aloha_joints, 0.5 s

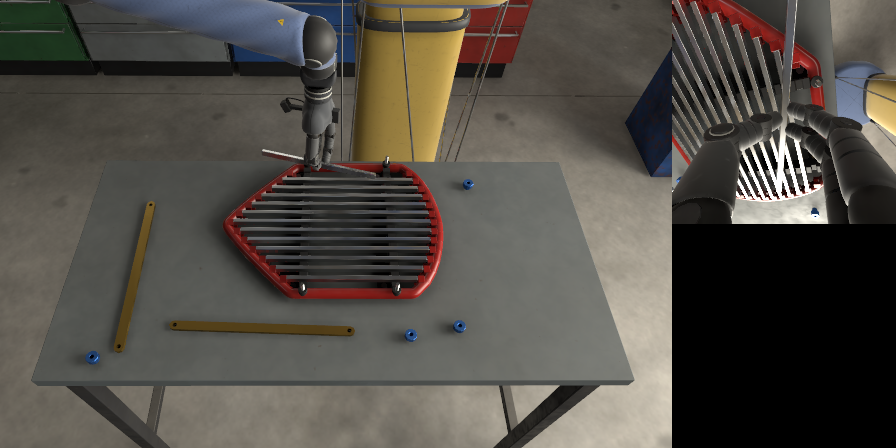R joints 76 54 -115 141 -72 -40 9, 404 -270 957, 11 -1 -99, -95 28 -11, 3, tips 0 -13 176, 15 13 178, -15 13 178. Torso joints 928. Base. Camera 1266 -232 1881, -59 1 -81, -1 100 1
[1.334, 0.950, -2.014, 2.457, -1.252, -0.694, 0.157, 0.02, 0.000, -0.013, 0.176, 0.015, 0.013, 0.178, -0.015, 0.013, 0.178, 0.928, 0.000, 0.000, 0.000]

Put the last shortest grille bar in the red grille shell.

[1.250, 0.741, -2.052, 2.456, -1.279, -0.835, 0.098, 0.00, 0.000, 0.013, 0.162, 0.015, -0.010, 0.167, -0.015, -0.010, 0.167, 0.928, 0.000, 0.000, -0.001]
